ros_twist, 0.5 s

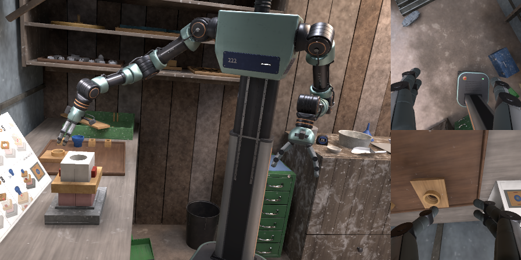R 424 -669 934, 20 -34 -92, 87 50 0, 66, tips 0 -42 146, 12 40 147, -12 42 147. L 270 250 977, 30 0 -95, 0 -100 0, 126, tips 0 75 145, 12 -74 147, -12 -74 147. Base. Camera 1428 316 1377, -90 -36 -26, -39 91 10

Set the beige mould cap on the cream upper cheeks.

right_twist: {linear: {x: -0.080, y: -0.145, z: -0.089}, angular: {x: -0.03, y: -0.01, z: 0.00}}
right_gripper: {position: 0.067}
right_thumb: {thumb_x: 0.000, thumb_y: 0.000, thumb_z: 0.000}
right_index: {index_x: 0.000, index_y: 0.000, index_z: 0.000}
right_middle: {middle_x: 0.000, middle_y: 0.000, middle_z: 0.000}
left_twist: {linear: {x: 0.000, y: 0.000, z: 0.000}, angular: {x: 0.00, y: 0.00, z: 0.00}}
left_gripper: {position: 0.126}
left_thumb: {thumb_x: 0.000, thumb_y: 0.000, thumb_z: 0.000}
left_index: {index_x: 0.000, index_y: 0.000, index_z: 0.000}
left_middle: {middle_x: 0.000, middle_y: 0.000, middle_z: 0.000}
cmd_vel: {linear: {x: 0.000, y: 0.000}, angular: {z: 0.000}}
